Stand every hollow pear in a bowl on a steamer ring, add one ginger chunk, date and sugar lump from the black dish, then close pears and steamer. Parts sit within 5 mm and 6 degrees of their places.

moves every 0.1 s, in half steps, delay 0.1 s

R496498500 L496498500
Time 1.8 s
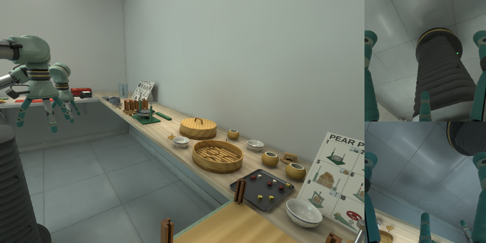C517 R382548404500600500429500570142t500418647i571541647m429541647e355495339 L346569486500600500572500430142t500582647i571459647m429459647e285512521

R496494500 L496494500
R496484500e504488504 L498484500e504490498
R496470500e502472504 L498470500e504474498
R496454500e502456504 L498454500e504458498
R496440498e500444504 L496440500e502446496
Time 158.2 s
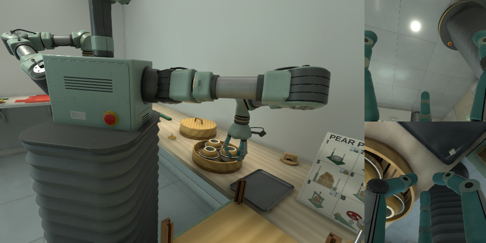C517 R564586417500600500430500428027t500478646i519511647m481511647e567502350 L377528502500600500599500484142t500582647i571459647m429459647e316480469

R503582428
R500564458
R499538480
hold
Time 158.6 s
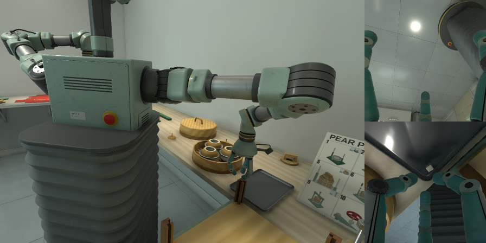C517 R565598406500600500430500428027t500478646i519511647m481511647e565503346 L377528502500600500599500484142t500582647i571459647m429459647e316480469

hold
hold
hold
R498498498
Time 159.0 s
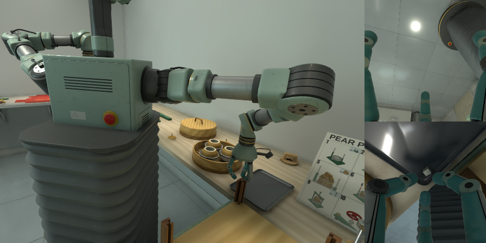C517 R565599406500600500430500428027t500478646i519511647m481511647e565503346 L377528502500600500599500484142t500582647i571459647m429459647e316480469

R498500498500502500500
R498506498500506500500
R498516496500514500500
R498534494500524500500
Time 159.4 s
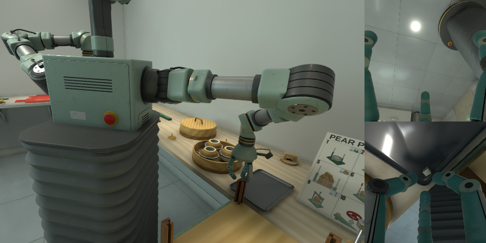C517 R565600405500600500428500430027t500478646i519511647m481511647e565504346 L377528502500600500599500484142t500582647i571459647m429459647e316480469

R498548494500530500500
R498552494500524500500
R500546496500516500500
R500534498e508524510
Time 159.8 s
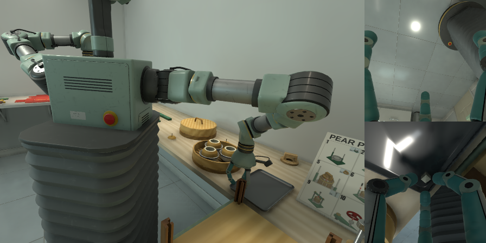C517 R565609405500600500419500441027t500478646i519511647m481511647e567508348 L377528502500600500599500484142t500582647i571459647m429459647e316480469

R500522498e504520504
R498512498e502512502
Re502504500
hold
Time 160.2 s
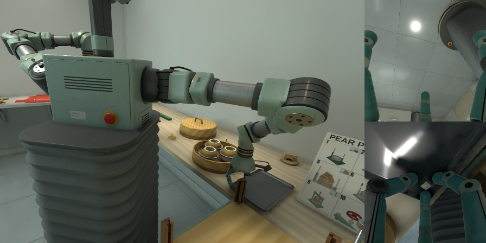C517 R565611405500600500419500441027t500478646i519511647m481511647e567510349 L377528502500600500599500484142t500582647i571459647m429459647e316480469

Rt500504500i496498500m504498500
Rt500505500i495498500
Ri495498500m505497500
Rt500505500i495497500m505497500
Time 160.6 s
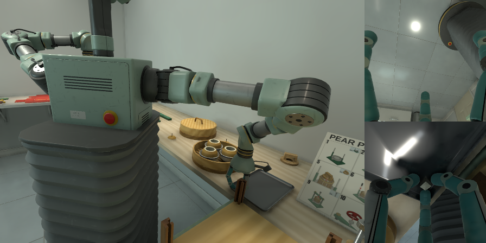C517 R565611405500600500419500441019t500483646i515509647m485509647e567510349 L377528502500600500599500484142t500582647i571459647m429459647e316480469

Rt500505500i495497500m505497500
Rt500505500i495497500m505497500
Rt500501500i498499499m502499499
Rt500502498i496497497m504497497
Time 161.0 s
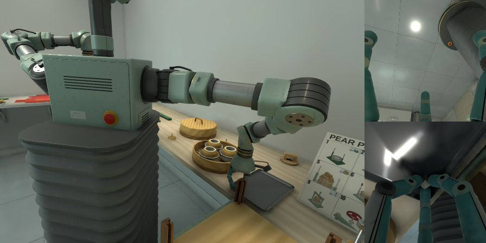C517 R565611405500600500419500441012t500486647i512507648m488507648e567510349 L377528502500600500599500484142t500582647i571459647m429459647e316480469

hold
Ri496498498m504498498
hold
hold
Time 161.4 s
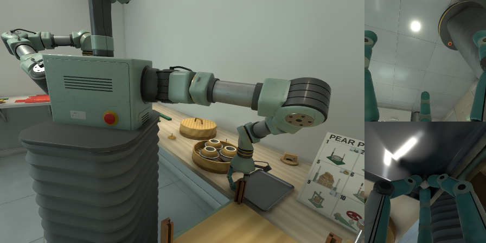C517 R565611405500600500419500441011t500485646i512506647m488507647e567510349 L377528502500600500599500484142t500582647i571459647m429459647e316480469

R500490498
R500480498
R498462498
R498442498
